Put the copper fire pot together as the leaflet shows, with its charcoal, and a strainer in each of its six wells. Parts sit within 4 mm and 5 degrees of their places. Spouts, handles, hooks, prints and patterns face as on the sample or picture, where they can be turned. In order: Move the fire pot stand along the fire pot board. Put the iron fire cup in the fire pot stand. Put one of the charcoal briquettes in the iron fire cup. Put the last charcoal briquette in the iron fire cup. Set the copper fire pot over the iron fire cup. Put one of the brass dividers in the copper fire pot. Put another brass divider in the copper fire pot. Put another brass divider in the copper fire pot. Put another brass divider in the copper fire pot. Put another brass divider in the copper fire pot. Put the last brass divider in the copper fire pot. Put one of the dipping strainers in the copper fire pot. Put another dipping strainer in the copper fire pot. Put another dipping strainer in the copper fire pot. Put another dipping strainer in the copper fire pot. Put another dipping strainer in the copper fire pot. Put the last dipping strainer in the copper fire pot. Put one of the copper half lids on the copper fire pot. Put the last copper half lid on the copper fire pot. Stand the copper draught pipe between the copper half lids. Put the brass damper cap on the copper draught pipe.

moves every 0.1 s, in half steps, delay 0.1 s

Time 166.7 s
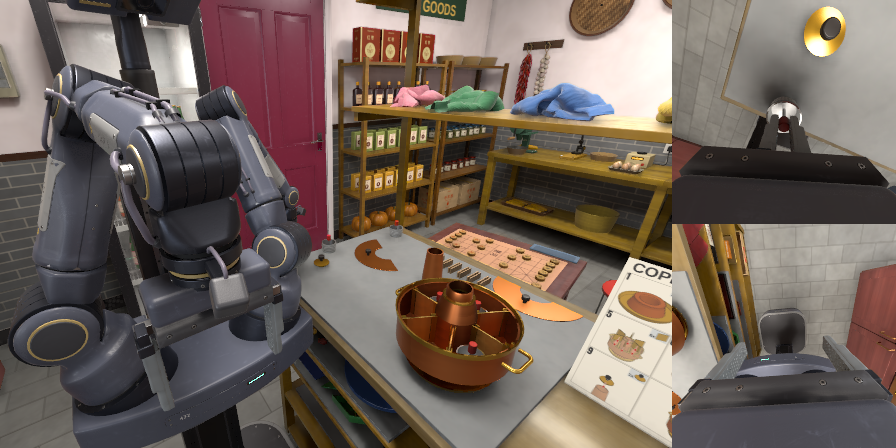C524 R471573316500600500421500439110e417506372 L462636484500600500583500445015e437514445

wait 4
L500500500
hold
hold
L502482499
L510464494
L534446480
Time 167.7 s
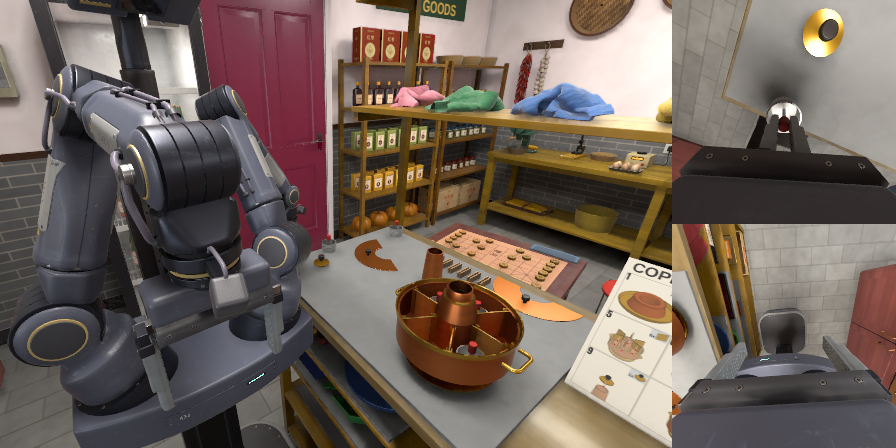C524 R471573316500600500421500439110e417506372 L463633484500600500583500445015e437513444

L561440465
L577442452500502500500
L585448446e529478452
L588454443e517486461
L588456441
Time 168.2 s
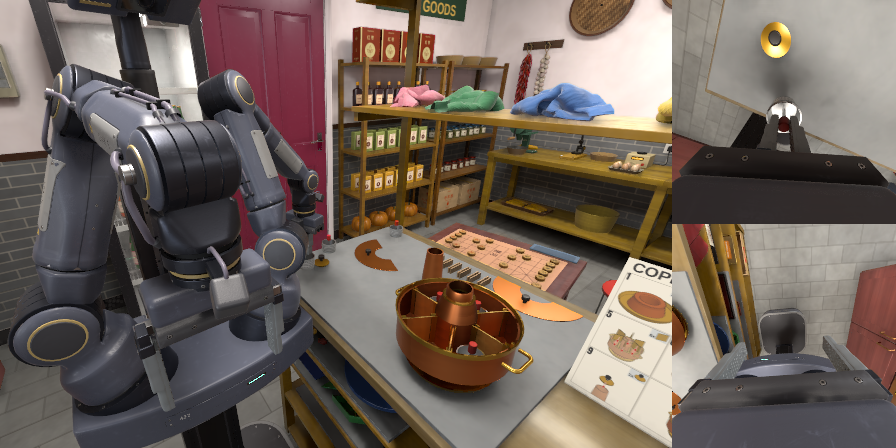C524 R471573316500600500421500439110e417506372 L480619474499600501583501444015e445506431

L586456440499502498500
L586456436
L584456434
L583456431
L581456431500502500500
